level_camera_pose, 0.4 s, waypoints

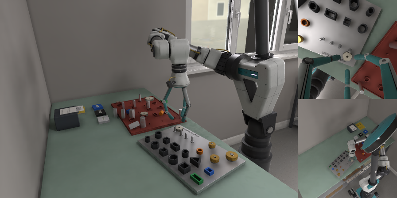R 113 381 794, 0 100 0, -44 0 90, 45, tips 0 -28 200, 25 14 199, -25 14 200. Base. Camera 1301, -2 34 94, 100 5 0
R528595449500600500456500590045t500500500i500500500m500500500 B500500500

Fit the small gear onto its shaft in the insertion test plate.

R528607449503599489472512595045t500501500i499500500m501499500
